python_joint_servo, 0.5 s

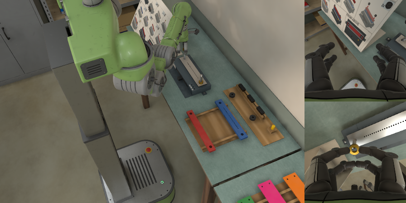R joints -50 36 34 30 136 125 -64, 450 247 958, 0 0 -100, -35 -94 0, 17, tips 18 -18 131, 18 15 131, -18 7 127, -18 -6 127. L joints -44 -59 12 142 87 119 -42, 254 307 955, 50 61 -62, 77 -64 0, 101, tips 18 59 146, 18 -58 147, -18 -58 146, -18 59 147. Torso joints 760. Base. Camera -43 -822 1999, 16 60 -78, 93 -36 -8
right.servo_j([-0.875, 0.630, 0.601, 0.529, 2.372, 2.188, -1.111])
right.gripper.move(0.017)
right.move_thumb(0.018, -0.018, 0.131)
right.move_index(0.018, 0.015, 0.131)
right.move_middle(-0.018, 0.007, 0.127)
right.move_ring(-0.018, -0.006, 0.127)
left.servo_j([-0.770, -1.030, 0.205, 2.485, 1.522, 2.078, -0.732])
left.gripper.move(0.101)
left.move_thumb(0.018, 0.059, 0.146)
left.move_index(0.018, -0.058, 0.147)
left.move_middle(-0.018, -0.058, 0.146)
left.move_ring(-0.018, 0.059, 0.147)
torso.move(0.760)
base.move(0.000, 0.000, 0.000)

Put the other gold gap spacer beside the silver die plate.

right.servo_j([-0.875, 0.639, 0.494, 0.547, 2.444, 2.065, -1.039])
right.gripper.move(0.002)
right.move_thumb(0.018, -0.012, 0.128)
right.move_index(0.018, 0.005, 0.125)
right.move_middle(-0.018, 0.006, 0.126)
right.move_ring(-0.018, -0.005, 0.127)
left.move_thumb(0.018, 0.058, 0.146)
left.move_index(0.018, -0.058, 0.146)
